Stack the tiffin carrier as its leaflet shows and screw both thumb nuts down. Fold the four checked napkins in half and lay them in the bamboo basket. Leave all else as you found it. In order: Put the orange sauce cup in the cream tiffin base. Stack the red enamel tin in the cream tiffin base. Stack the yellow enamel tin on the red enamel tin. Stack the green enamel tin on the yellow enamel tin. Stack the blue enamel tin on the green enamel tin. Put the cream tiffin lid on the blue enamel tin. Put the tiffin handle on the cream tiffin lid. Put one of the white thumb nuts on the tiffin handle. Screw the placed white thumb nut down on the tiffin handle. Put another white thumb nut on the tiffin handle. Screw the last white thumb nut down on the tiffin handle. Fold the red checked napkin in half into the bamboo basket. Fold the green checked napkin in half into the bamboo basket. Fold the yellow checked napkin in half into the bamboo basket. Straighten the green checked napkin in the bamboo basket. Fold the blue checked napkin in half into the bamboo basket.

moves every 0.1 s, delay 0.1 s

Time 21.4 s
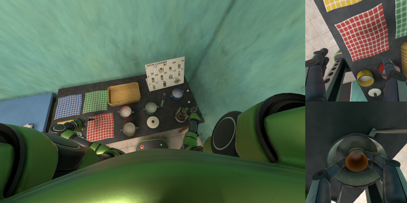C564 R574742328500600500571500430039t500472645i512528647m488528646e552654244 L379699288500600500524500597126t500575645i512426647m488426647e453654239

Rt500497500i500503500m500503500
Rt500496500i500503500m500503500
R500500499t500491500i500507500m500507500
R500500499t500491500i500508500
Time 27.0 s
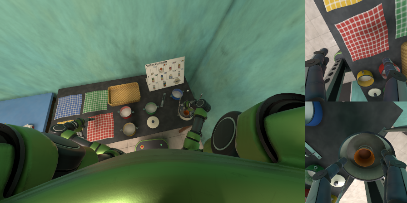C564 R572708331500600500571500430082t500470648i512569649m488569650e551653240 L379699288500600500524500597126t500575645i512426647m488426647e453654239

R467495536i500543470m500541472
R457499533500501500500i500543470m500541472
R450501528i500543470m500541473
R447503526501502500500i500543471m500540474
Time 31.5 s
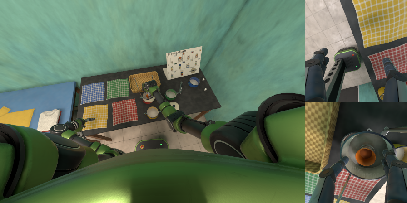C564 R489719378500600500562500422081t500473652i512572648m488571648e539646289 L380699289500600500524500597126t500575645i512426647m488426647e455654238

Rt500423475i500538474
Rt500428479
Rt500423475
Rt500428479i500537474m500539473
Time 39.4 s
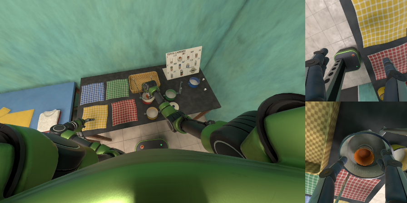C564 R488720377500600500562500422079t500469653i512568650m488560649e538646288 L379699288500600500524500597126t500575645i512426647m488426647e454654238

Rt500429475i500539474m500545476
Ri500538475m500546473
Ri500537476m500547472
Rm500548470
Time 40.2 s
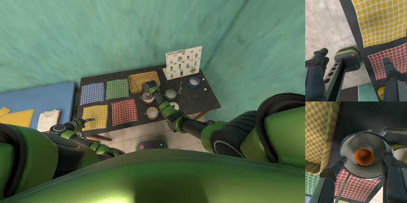C564 R488720377500600500562500422080t500469653i512565650m488568651e538646288 L379699288500600500524500597126t500575645i512426647m488426647e454654238

Rt500427474i500541475m500541472
Rt500428474
Ri500542474m500540473
Ri500542474m500540474
Ri500542473
Rt500427475i500542473m500541474
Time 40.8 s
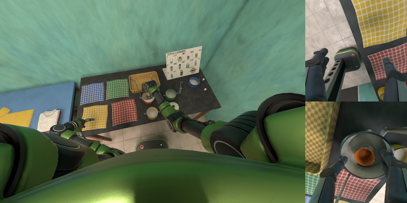C564 R488720377500600500562500422080t500471653i512568649m488567649e538646288 L379699288500600500524500597126t500575645i512426647m488426647e454654238

Rm500542473
Ri500542472
Rt500427475m500542473
hold
Ri500541472m500542472
hold
Rt500424474i500541472m500541472
Rt500426476m500541472
Rt500424474
Rt500426475m500541472
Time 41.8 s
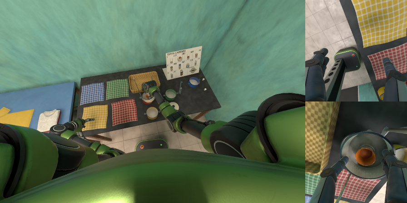C564 R488720377500600500562500422081t500473653i512572648m488570648e538646288 L379699288500600500524500597126t500575645i512426647m488426647e454654238

Rt500423474
Rt500425476i500538473
Rt500422474
hold
Rt500425476i500537474
Rm500538473
Rt500423474i500537474
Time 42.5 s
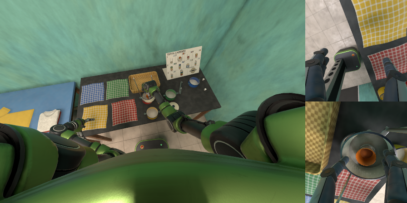C564 R488720377500600500562500422081t500473653i512571648m488570648e538646288 L379699288500600500524500597126t500575645i512426647m488426647e454654238

Rt500425476
Rt500423474i500536475m500538474
Rt500425476m500538474
Rt500423474
Rt500425476m500537474
Rt500423474
Rt500425476
Rt500423474
Rt500425476m500540474
Rt500423474
Rt500425476m500541473
Rt500423474
Rt500425476
Rt500423474m500539473
Rt500425476m500538473
Rt500423474
Rt500425476m500538474
Rt500423474
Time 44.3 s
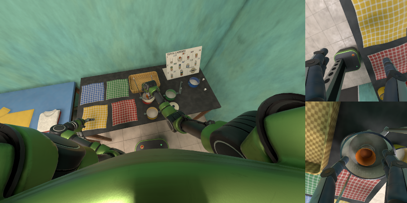C564 R488720377500600500562500422081t500473653i512572648m488570648e538646288 L379699288500600500524500597126t500575645i512426647m488426647e454654238

Rt500425476
Rt500423474
Rt500425476m500537475
Rt500423474
Rt500425476
Rt500423474i500538474
Rt500425475
Rt500423474
Rt500425476
Rt500423474m500537475
Rt500425476
Rt500423474
Rt500425475
Rt500423474i500539474
Rt500425476
Rt500423474
Rt500425475
R502497499i500537474m500539474
R505496499501500501500
R510494498502500502500t500424474i500536475
R516491497504500502500t500425476m500540474
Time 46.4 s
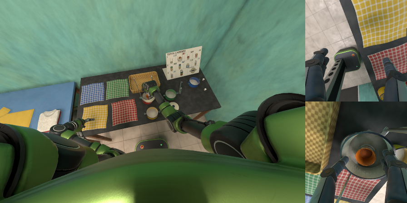C564 R489719377500600501563501422081t500473653i512571648m488569648e540646287 L379699288500600500524500597126t500575645i512426647m488426647e454654238

R521489497505499503500t500424474i500536476
R527487496506499504500t500425475i500536476m500539473
R532486496506499505500m500539473
R538486496507499505500m500538474
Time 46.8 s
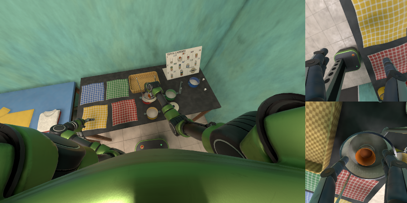C564 R496716377496600506563508423081t500473653i512570648m488570649e545650280 L379699288500600500524500597126t500575645i512426647m488426647e454654238

R542487496506499504500
R545491496505499503500
R546494496503498502500
R546497496502498501500
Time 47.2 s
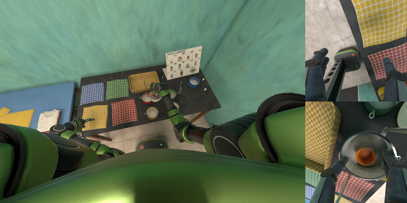C564 R509713376491599513563516424081t500473653i512570648m488570649e551652272 L379699288500600500524500597126t500575645i512426647m488426647e454654238

R547498496501498501500m500538475
R547499496502498501500m500537475
R547500496t500424474
R547499496502498501500t500426475
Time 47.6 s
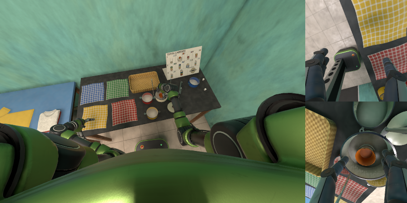C564 R524713375489598515565518426081t500473653i512570648m488570649e555653268 L379699288500600500524500597126t500575645i512426647m488426647e454654238

R547499496
R547499496502498501500
R547499497502498501500t500422474
R547499496502498501500
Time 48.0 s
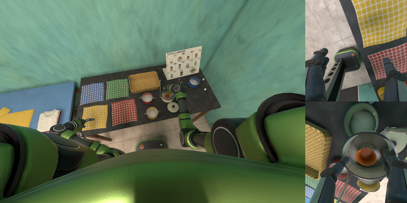C564 R539713374487598516566521428081t500475652i512573647m488572648e557654266 L379699288500600500524500597126t500575645i512426647m488426647e453654238

R547500496502498501500i500535476
R547500495m500537475
R547501495501499501500
R547502494
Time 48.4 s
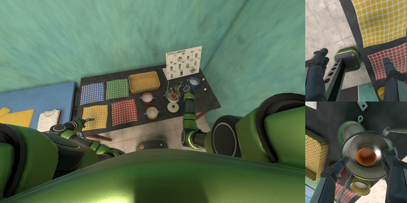C564 R554713373485597518567524430080t500474652i512572648m488571648e559653266 L379699288500600500524500597126t500575645i512426647m488426647e453654238

R547503494500499500500
R546504494500498500500i500536475m500538474
R545505493i500537475
R545506492
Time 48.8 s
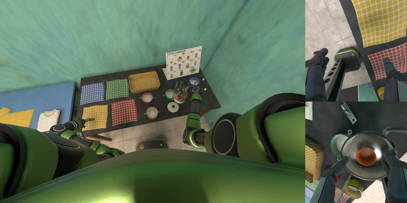C564 R569715372484597519568525431080t500474652i512571647m488571648e563653269 L379699288500600500524500597126t500575645i512426647m488426647e453654238

R546505492500499499500m500539474
R546505492i500537474m500539473
R546505493500498499500
R546506493i500537474
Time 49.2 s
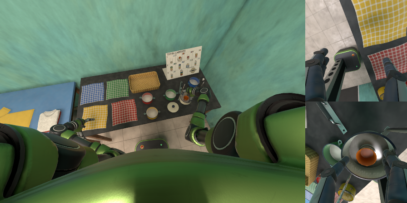C564 R584717370484597519569525432081t500474652i512572647m488572648e567652272 L379699288500600500524500597126t500575645i512426647m488426647e453654238

R545506493
R545506492i500539473
R545505492500499499500
R545505492m500538474
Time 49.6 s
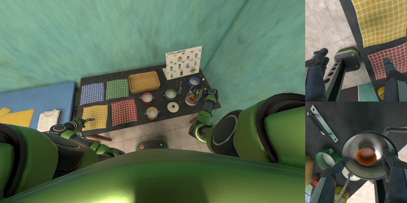C564 R599720368483597519570525433081t500474652i512572647m488572648e574650277 L379699288500600500524500597126t500575645i512426647m488426647e453654238

R545505493499498499500i500539473
R544506493
R539509493i500539472
R530514494500499500500m500537474
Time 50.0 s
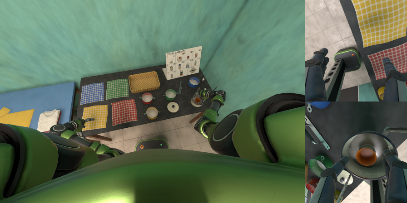C564 R614723366483597518571524434082t500474653i512573648m488572648e583646283 L379699288500600500524500597126t500575645i512426647m488426647e453654238

R519517496t500425476m500537474
R509519497t500425475i500539471m500537474
R504518498i500539472m500538474
R501516498t500425473i500538473
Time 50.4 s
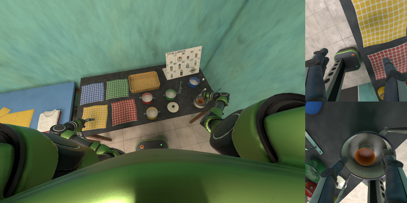C564 R620729365483597518572525435081t500472653i512571650m488567649e589642287 L378699288500600500524500597126t500575645i512426647m488426647e453654238

R500511499t500426474i500536474
Ri500535476m500541474
Rt500426475i500533476m500541474
Ri500531478m500542473
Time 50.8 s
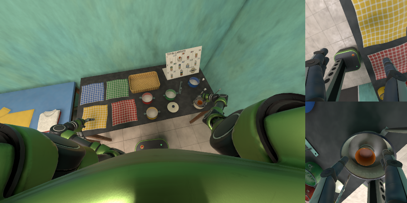C564 R620733365483597518572525435081t500472653i512571649m488568649e591640289 L378699288500600500524500597126t500575645i512426647m488426647e453654238

Ri500529479
Ri500527480
Ri500525482
Ri500524482
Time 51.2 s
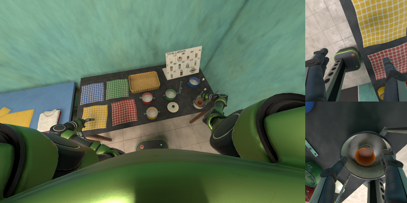C564 R620733365483597518572525435080t500472653i512567649m488569649e591640289 L378699288500600500524500597126t500575645i512426647m488426647e453654238

R499499499499500499500m500540473
R499500500i500531483m500539473
R498502500i500535483
R499503500i500537482m500539474
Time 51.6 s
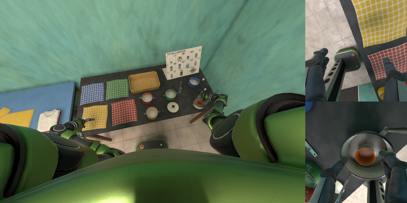C564 R620734365483597517572524435077t500472653i512563648m488569649e591640289 L378699288500600500524500597126t500575645i512426647m488426647e453654238

R499503499i500538482
R500503499t500426476i500537481
R500503498t500423474i500537480m500538474
R500502498i500536479
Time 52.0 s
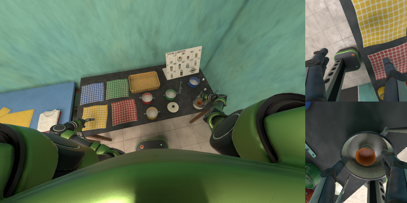C564 R620735365483597517572524434080t500473653i512568648m488571648e592639290 L378699288500600500524500597126t500575645i512426647m488426647e453654238

R499502499i500537478
R500502499i500537477
R499503499i500537477
R500503499i500537476m500539474
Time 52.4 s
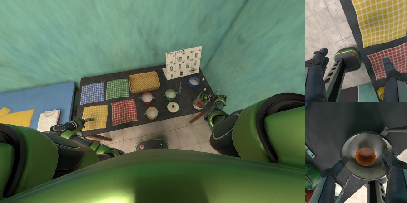C564 R620736365483597517572524435080t500473653i512570648m488570648e593638292 L379699288500600500524500597126t500575645i512426647m488426647e453654238

R499505499i500538476
R500499499500500500500i500538475
R499499499i500538474
Rm500539473
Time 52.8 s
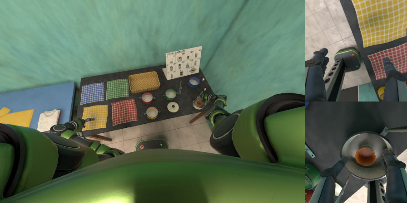C564 R620736365483597518572525435081t500473653i512572649m488570648e594637293 L379699288500600500524500597126t500575645i512426647m488426647e453654238

Rt500426476
Rt500424474m500540473
R499499499500500499500t500424474i500534476
Ri500532477m500541472
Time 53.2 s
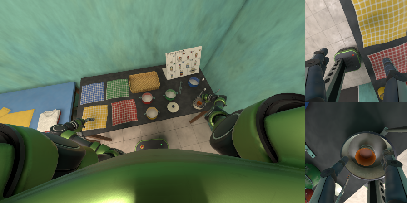C564 R620736365483597517572524435081t500473653i512572649m488570648e593638292 L378699288500600500524500597126t500575645i512426647m488426647e453654238

Ri500530478m500540472
Ri500529479m500541472
Rt500426476i500527481
Rt500424474i500525482
Rt500427475i500524482
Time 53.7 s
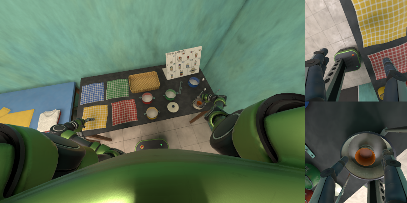C564 R620736365483597517572524435081t500470653i512568650m488568650e593638292 L378699288500600500524500597126t500575645i512426647m488426647e453654238

Rt500427474m500542471
Ri500532483
Rt500435481i500527489m500533480
R499499499500501499500t500488499i500504500m500502499
Rt500496499
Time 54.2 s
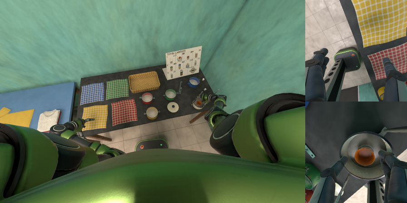C564 R620736365483597517572524435076t500470653i512560648m488567650e593638292 L378699288500600500524500597126t500575645i512426647m488426647e453654238

Rt500496498i500507498
Ri500510497m500505498
Rt500496498
Ri500510497
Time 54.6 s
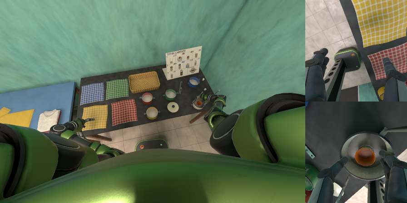C564 R620737365484597517571524434077t500473650i512564648m488568649e592638291 L378699288500600500524500597126t500575645i512426647m488426647e453654238

hold
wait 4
R500497499
hold
R499497499
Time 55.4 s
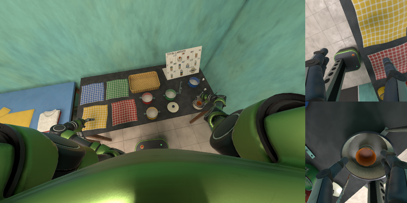C564 R620736365484597517571524434077t500473649i512566648m488569649e592639291 L378699288500600500524500597126t500575645i512426647m488426647e453654238

hold
hold
hold
Rt500514497i500498500m500504498
Ri500499500
